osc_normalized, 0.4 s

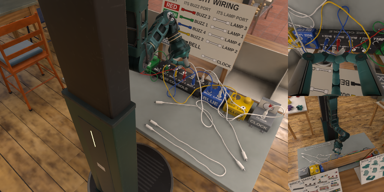R 379 -54 158, 36 -15 -92, 51 86 6, 1, tips 0 -10 137, 5 3 134, -9 5 138. Base. Camera -417 -411 781, 57 43 -70, 60 -80 1

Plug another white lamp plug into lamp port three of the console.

[0.306, 0.046, 0.039, -0.369, -0.176, 0.159, 0.99, 0.000, 0.000, 0.000, 0.000, 0.000, 0.000, 0.000, 0.000, 0.000, 0.000, 0.000, 0.000]
